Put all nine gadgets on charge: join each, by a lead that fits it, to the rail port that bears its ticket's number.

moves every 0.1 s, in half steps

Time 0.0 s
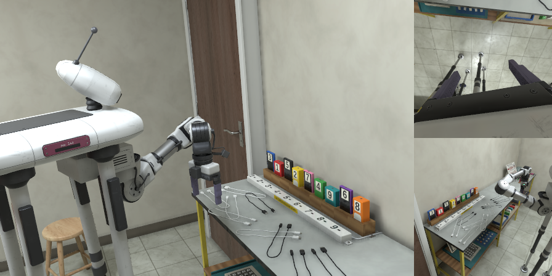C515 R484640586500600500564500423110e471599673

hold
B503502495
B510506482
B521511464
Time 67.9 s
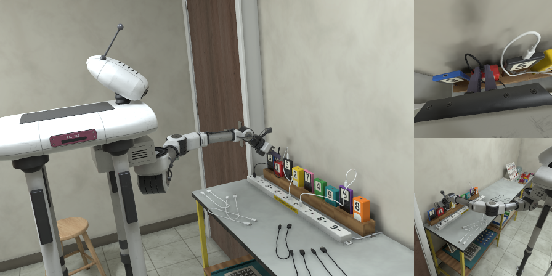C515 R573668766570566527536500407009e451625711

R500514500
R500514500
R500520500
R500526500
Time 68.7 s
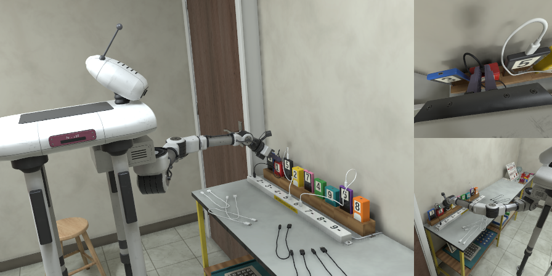C515 R573671766572564527536500407009e451628712

R500516500e505490497
R500502500e505484497
R500500500e505488497
Re506496500
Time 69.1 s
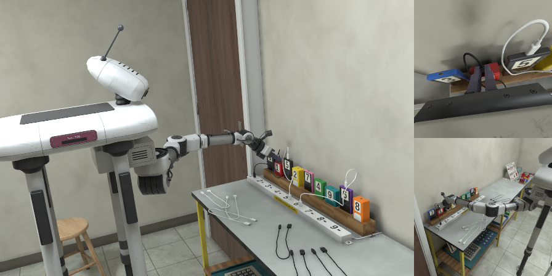C515 R573671766570566527536500407009e451626711

hold
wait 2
R500500500500500500514
hold
hold
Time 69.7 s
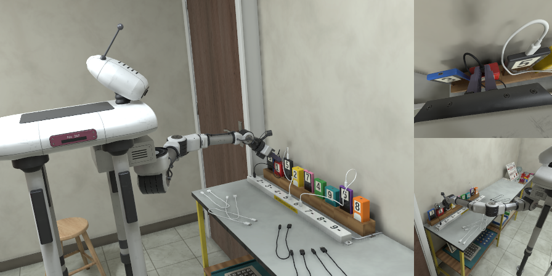C515 R573671766570566527536500407009e451626711

hold
hold
hold
R494492498
R481482494
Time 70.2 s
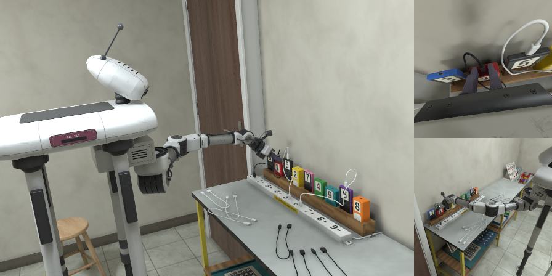C515 R573671766570566527536500407023e451626712

R459462485501502503503
R435442475501506503500
R418442467497518510504
R411462463493538521500e437486501
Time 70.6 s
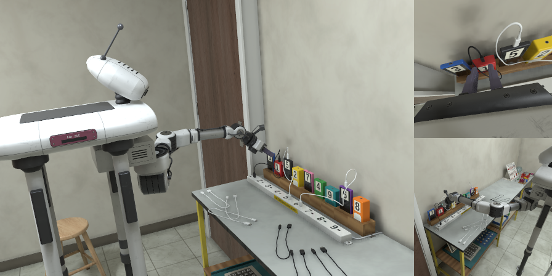C515 R561661761569568524531501405023e438620712

R416486460494554532500
R426502461495560534500
R434510464499562535500
R437514467501562536500
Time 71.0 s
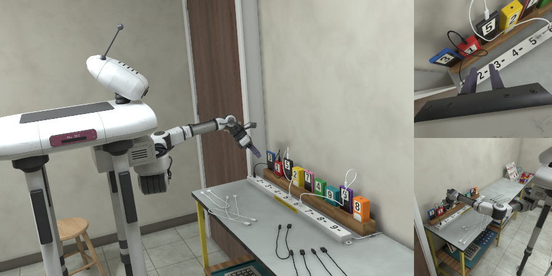C515 R546660754556583497493501400027e434620712

R439516468505562535500e526486498
R443518469510560535500e524482497
R444520471515560532500e518480497
R446520472517560531500e510478495
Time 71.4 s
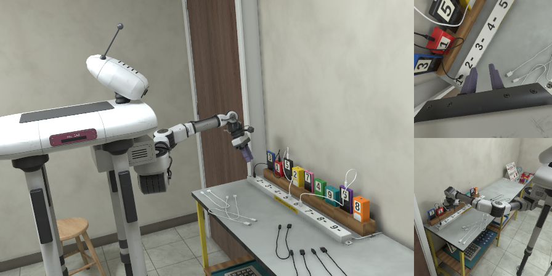C515 R534663748531594485453501412027e438617712

R446522472520560530500e499480496
R446522472523560526500e490478497
R445522474524560523500e478478497
R447524476527558521500e470476495
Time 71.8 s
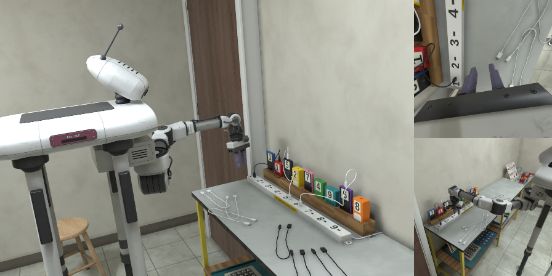C515 R523668742508599492421501439027e436613711

R447526476530558518500e459480495
R449528475531558514500e452478493
R449532475532558510500
R449536477533558509500
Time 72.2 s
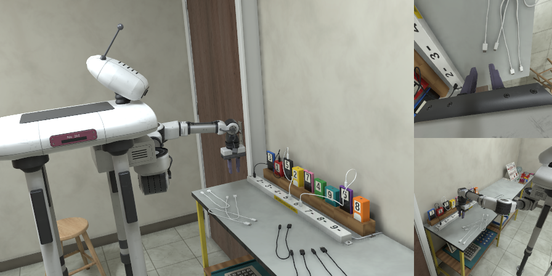C515 R512674738498599513403501476027e427608710

R450548478532556504500
R454564481531552502500e432504489
R466578483523540499500e449518494
R482582490513522500500e482530503
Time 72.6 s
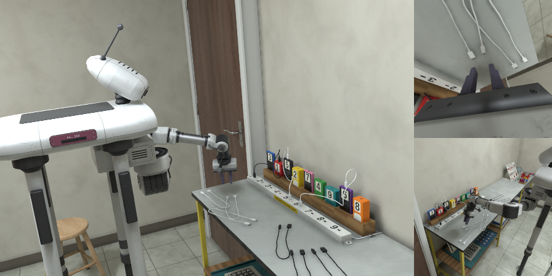C515 R503686733504594533401500512027e414609708

R495570496
R500550500
R500526500
R500510500
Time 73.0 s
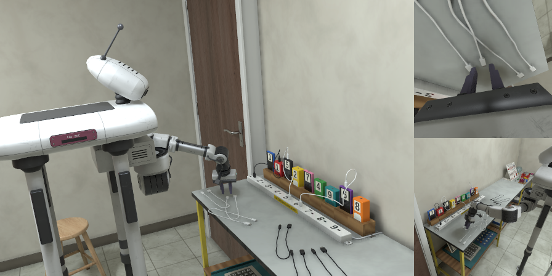C515 R503697733505594535401500515027e414615709

hold
hold
R496510499
R495520496
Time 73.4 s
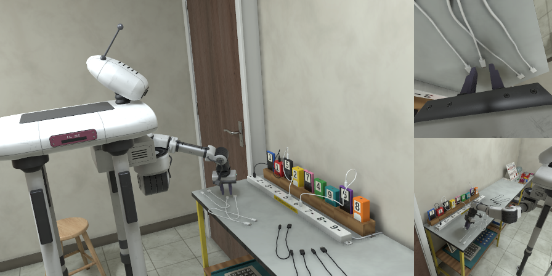C515 R502698733505594535401500514027e414615709

R495528496
R499526497500500500473
R500516500
R500506500
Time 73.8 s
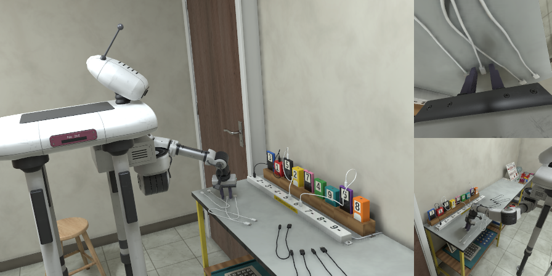C515 R502702732505594535401500514021e414618710

hold
hold
hold
R500498500
R500486500
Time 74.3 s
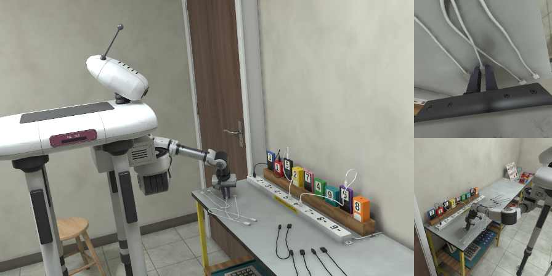C515 R502702732505594535401500514011e414618709

R500468500
R496440499500494500500e494462492
R491428495498484499500e493454489
R476456490498468499500e494468492
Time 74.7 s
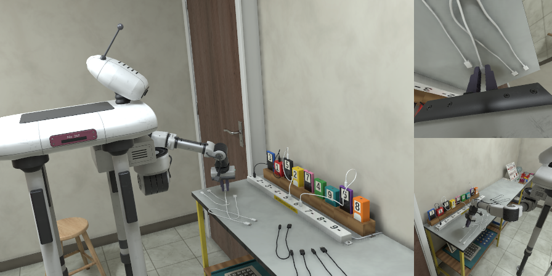C515 R501691732503594534400500507011e413612708

R461498485500452500500
R445518487499446502500
R439520488499446502500
R452532499500458500500
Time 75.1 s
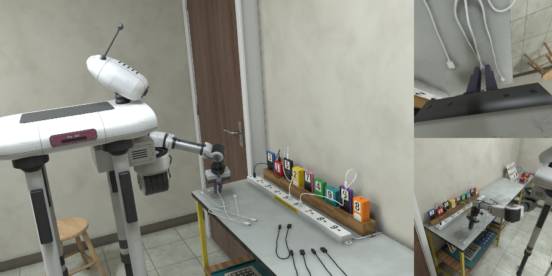C515 R490694729490594533404500471011e411611707

R475548507500472500500
R491546508500486500500e508524507
R499530504e507514504
R500512500500500500500e506502502
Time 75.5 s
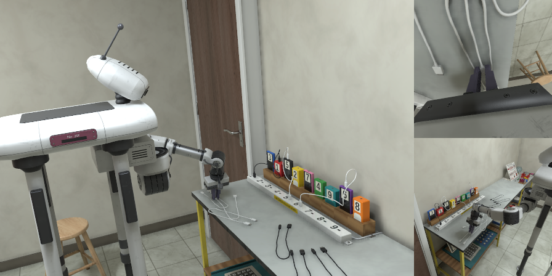C515 R488701730487594532407500463011e411616708

hold
R500502500
hold
hold
R500498500500500500514
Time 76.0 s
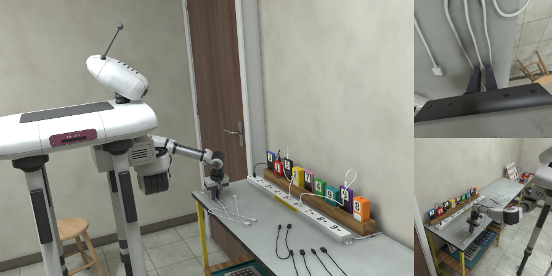C515 R488702730487594532407500463011e411616708

hold
hold
hold
hold
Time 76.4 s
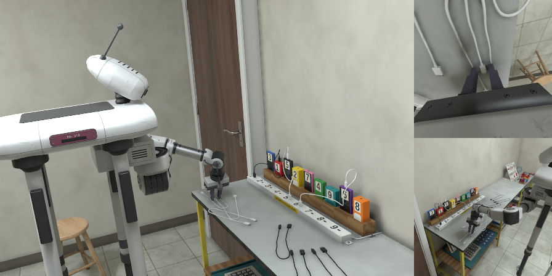C515 R488701730487594532407500463025e411616708

hold
R501492496
R505476491
R507444483
R510410476502500501503
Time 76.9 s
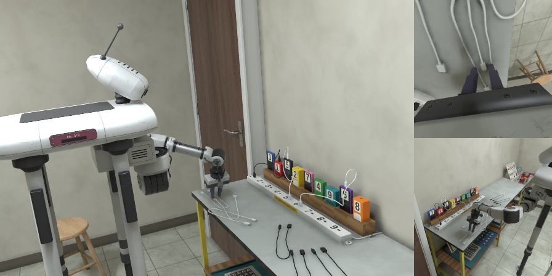C515 R489696728487594532407500463025e411613708

R495396496510496503500e494434481
R470404541522494509500e487448481
R446432590531490514500e479480487
R433466617536488518500
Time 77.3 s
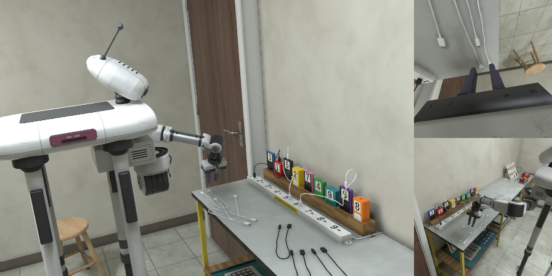C515 R484678735481588544409500459028e408604705

R433508615534488517500
R443548599531492514500
R461576569522494511500
R481586534
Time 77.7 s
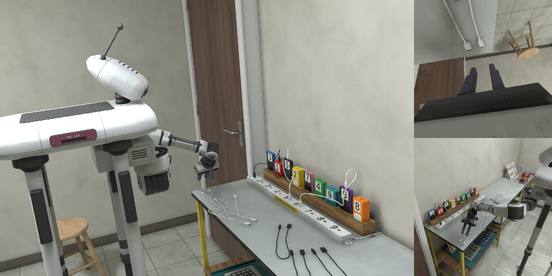C515 R472684755469575558412500453028e408608706

R495574509e515538513
R500554500
R501530498
hold
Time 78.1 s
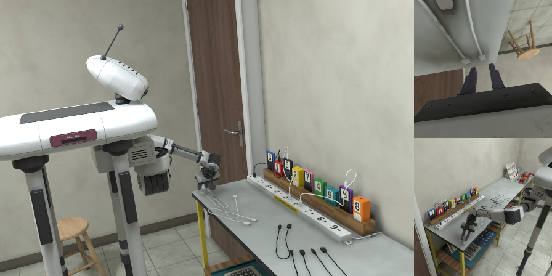C515 R472696756468574559412500453028e410614708

hold
hold
R497510497
R494520492
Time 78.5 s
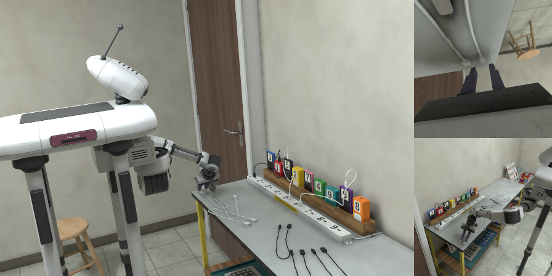C515 R471697755468574559412500453028e410615708

R496528492
R499526497500500500472
R500518500
hold
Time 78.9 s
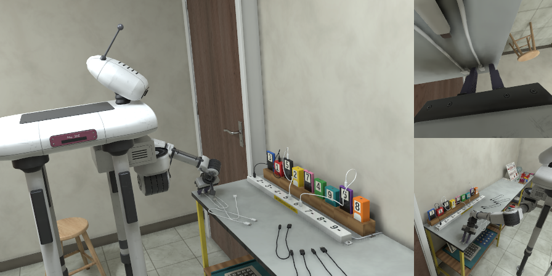C515 R471702755468574559412500453020e410618708

R500500500
hold
hold
R500496500
R500480500
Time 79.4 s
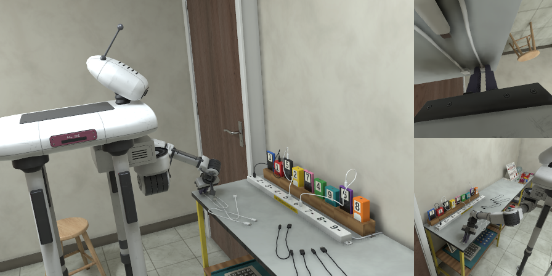C515 R471701755468574559412500453011e410618708

R501456498
R506420494491500495500
R513392487479500487500e470438476
R522384478461500479500
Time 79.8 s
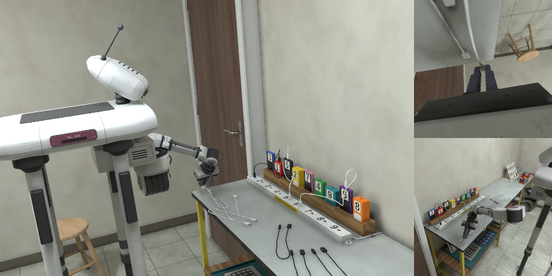C515 R472687753471579554412500453011e406610705

R531390468446500472500
R538402462437500467500
R540410460435500466500
R538418460435500466500e502518507
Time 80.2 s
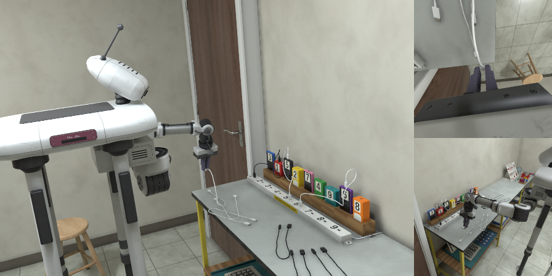C515 R479667746490598519412500453011e401607703

R541422463438500465500e511518510
R549426472442492466500
R564436485445482468500
R591458513458464474500e567524528
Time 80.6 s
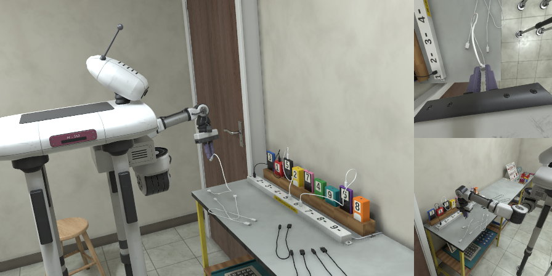C515 R489651741514597479415501448011e406611706

R613482541471446480500e580518526
R625492555480436483500e578514519
R626496560485432481500e572516517
R625496562488432479500e565516513
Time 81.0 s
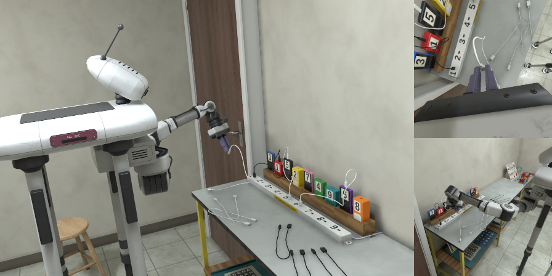C515 R513648750537589473442500419011e422615710

R625496562490432478500e560512509
R627496562493432477500e555508505
R627494562495432475500e552506502
R625494562500432475500e556504503
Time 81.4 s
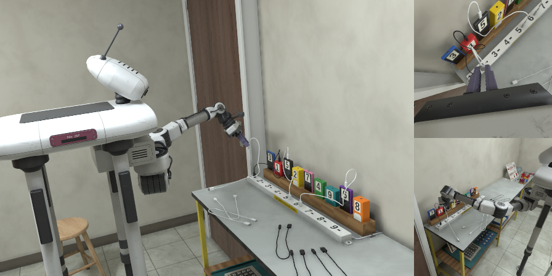C515 R538647762559580490484499401011e435616712

R624498565502432475500e561502499
R620506570506434477500e568498492
R609518571507440479500e577502489
R571540567507460485500e566520492
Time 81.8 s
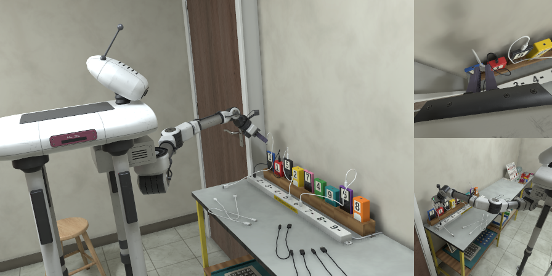C515 R562648776569569520528500404011e449617711

R530556558504482493500
R500554544503494499500
R498536527
R500516513
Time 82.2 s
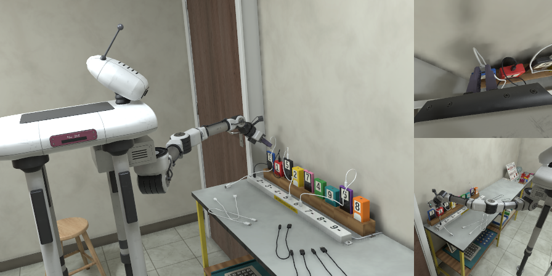C515 R565657785569567527536500407011e457623710

hold
hold
hold
hold
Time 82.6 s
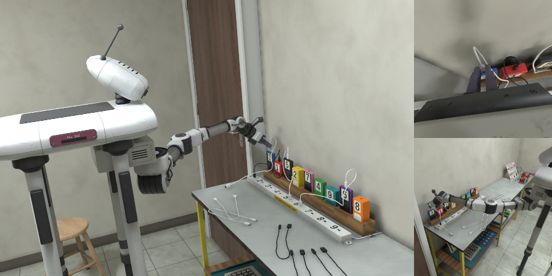C515 R565658786569567527536500407011e457624710

R497506501
R497512501501500498500
R499514502
R499512502
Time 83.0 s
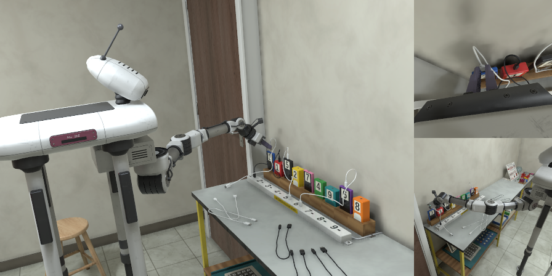C515 R565659786570566527536500407011e457625710

R499512502
R500516500
R500520500
R498526499
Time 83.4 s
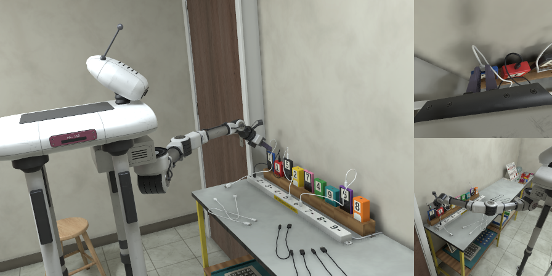C515 R565661786570565527536501407011e456627711

R498534499
R500538500
R500532500
R500530500
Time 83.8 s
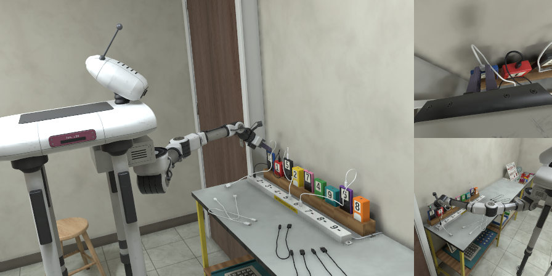C515 R565662786572564528536501407011e455628711

R502516501
R502502501
R502498501
Re505486497
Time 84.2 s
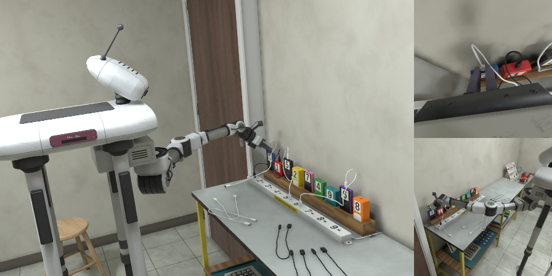C515 R565662786570566527536500407011e456627711

hold
hold
hold
R500498500500500500514
hold
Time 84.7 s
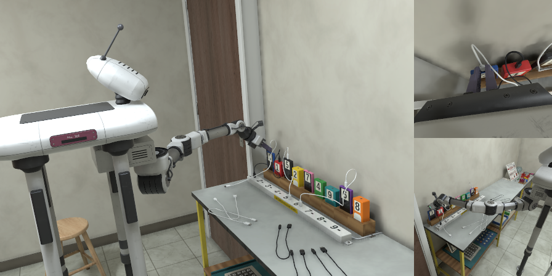C515 R565663786570567527536500407011e457626710

hold
hold
hold
hold
R492496498
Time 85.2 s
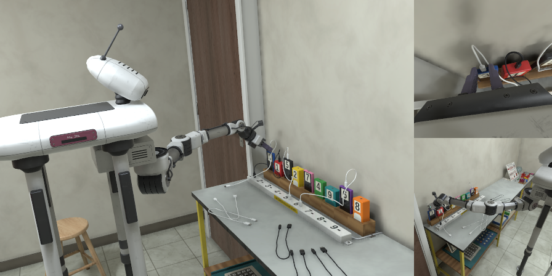C515 R565662786570566527536500407025e457626710

R482484492
R462464488
R440442478
R417432471498500506500
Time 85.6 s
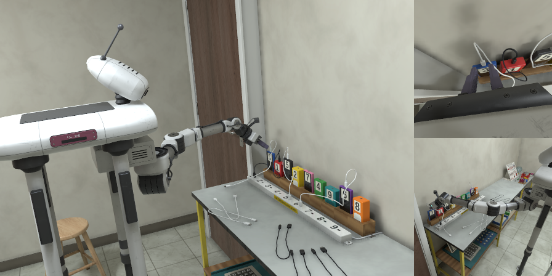C515 R558656783570566527536501407025e446622712

R401440462493502515500e404440496
R390456456490502524500e413434489
R380472455488500532500e425434484
R376486454483500539500e438438478
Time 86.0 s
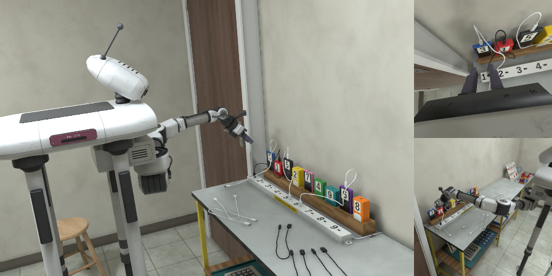C515 R536647775559577524536501407025e428609710

R376494454482502543500e454446479
R388500455483502541500e464462482
R403502462486500536500e470484490
R427502472489500528500
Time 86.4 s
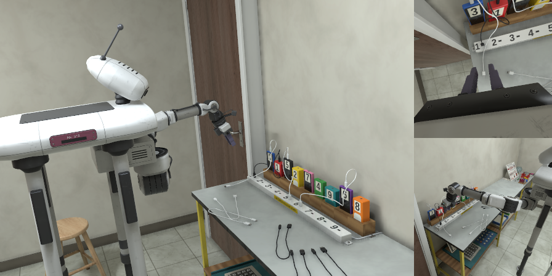C515 R514646766536592515536501407025e419601706

R452500480491500520500
R474500489
R489500494
hold
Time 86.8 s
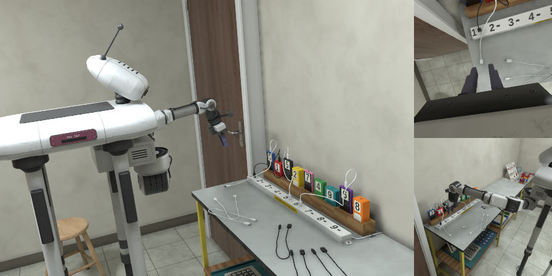C515 R507646764528595512536501407025e417600705

hold
R502500501499500502500
hold
hold
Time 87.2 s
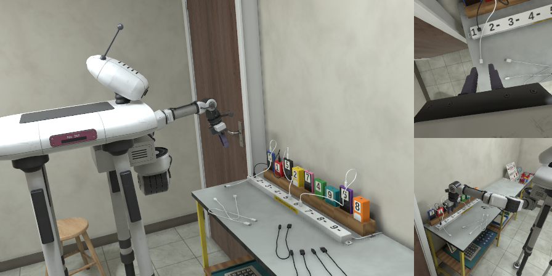C515 R507646764527596511536501407025e418600706

B501500500
B510500500
B525500499
B540501499
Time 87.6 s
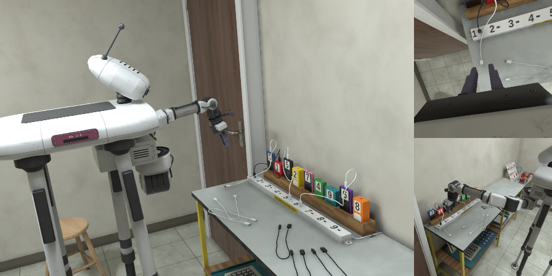C515 R510645765528595511536501407025e421600707

B546501498
B540501499
B525500499
hold
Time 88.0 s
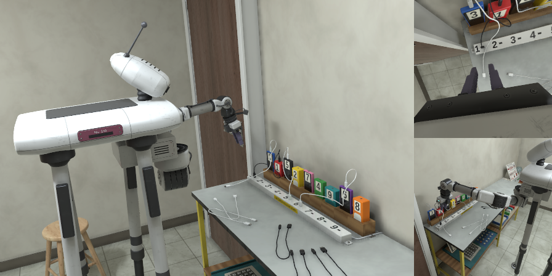C515 R526647771527596511536501407025e437600713

R494496498
hold
hold
hold
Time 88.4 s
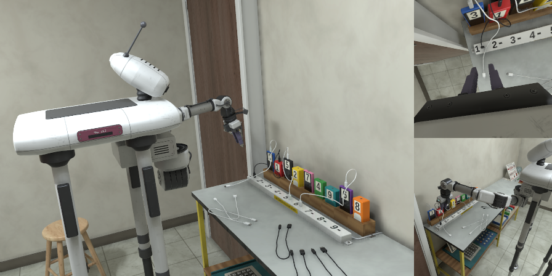C515 R525646770527596511536501407025e436600713

hold
hold
R494510500496502507500
R485524499492504518503
R473546500486506537500
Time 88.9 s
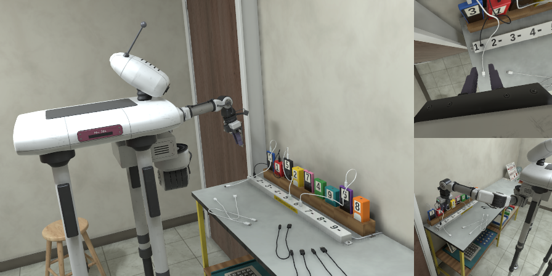C515 R524648770522597508534500406025e438600713

R460562500483508551505
R453574502480510561500e597516512
R449580502481510565500
R449586500482510568500
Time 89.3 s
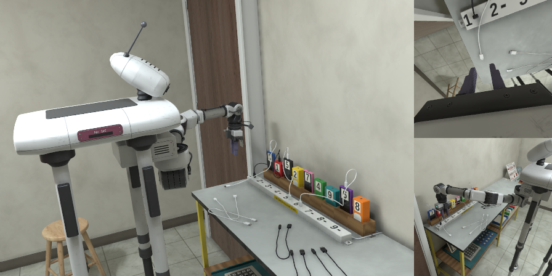C515 R515662771484599495528500404030e456604716

R449594500482510568503
R456606500485508558500
R466612500492508546500e575578501
R481606500496506526500e547566498
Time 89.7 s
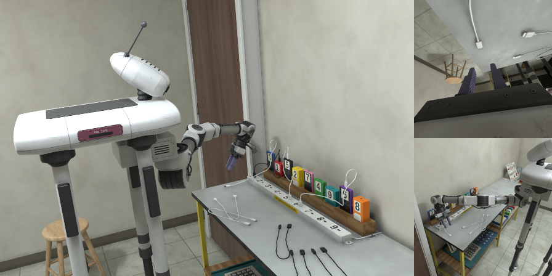C515 R507682771447583487523499403033e474619717

R494588500e525550500
R497562501
R500538500
R500518500
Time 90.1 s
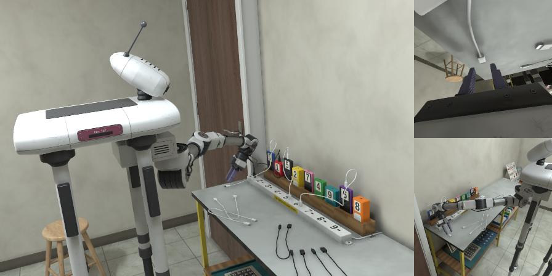C515 R506696771443581487522500402033e477627717

hold
hold
hold
R498510499500498500500
